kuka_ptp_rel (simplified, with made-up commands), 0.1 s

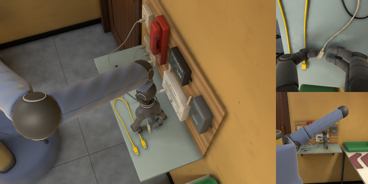R joints 20 118 -44 111 -64 11 121, 384 -836 5, -4 -11 -99, 93 -37 1, 23, tips 0 -23 159, 15 23 161, -15 22 160. Torso joints 567. Base. Camera -102 -1177 1238, 41 34 -85, 64 -77 0

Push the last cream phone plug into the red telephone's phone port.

PTP_REL {A1 -0.05, A2 -0.11, A3 -0.03, A4 -0.05, A5 0.04, A6 -0.10, A7 0.00}
GRIP(14.2)
SET_thumb({thumb_x 0.0, thumb_y 2.5, thumb_z 0.0})
SET_index({index_x 0.0, index_y -3.3, index_z -0.6})
SET_middle({middle_x 0.0, middle_y -2.6, middle_z 0.0})
